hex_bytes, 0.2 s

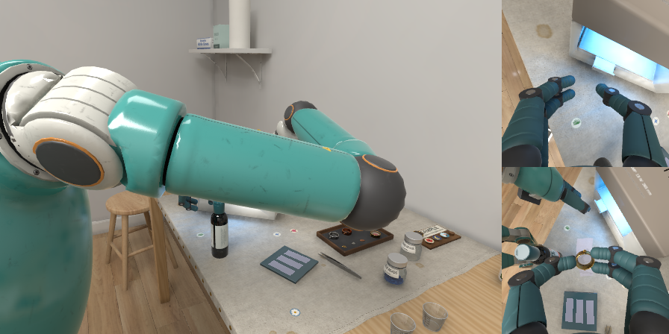R 0 314 735, -46 82 33, 59 1 81, 18, tips 0 -20 129, 12 15 131, -12 15 131. L -133 399 819, 14 83 54, 98 -19 5, 30, tips 0 24 146, 12 -23 147, -12 -23 147. Base. Camera 1226, 0 33 94, 100 -1 0

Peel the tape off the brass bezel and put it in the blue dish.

800800800800800800F9E8008008008008008008008008007EA802687800800800C29800800800800800800800800800800800800
